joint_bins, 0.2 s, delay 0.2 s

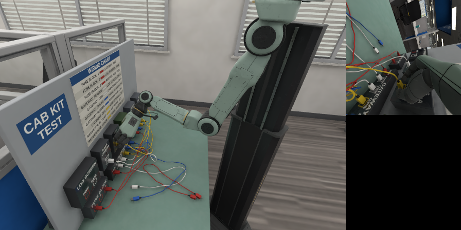R joints 66 12 91 47 -86 -118, 436 -424 179, 40 -41 -82, 73 69 1, 15, tips 20 33 148, 20 81 150, 8 53 85, -14 50 77. Torso joints 832. Base. Camera 741 291 816, -58 -62 -53, -75 66 4

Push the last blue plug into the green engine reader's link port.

130 122 149 129 116 137 32 128 128 128 128 128 128 128 128 129 128 128 128 128 128 128 128
